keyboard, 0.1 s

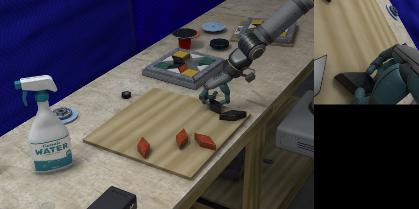R 146 775 1364, 0 100 0, -100 0 4, 17, tips 14 18 91, 14 58 92, 5 37 61. Base. Camera 802, -2 49 87, 100 4 0

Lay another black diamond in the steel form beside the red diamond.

> x15 middle 0 0 -1
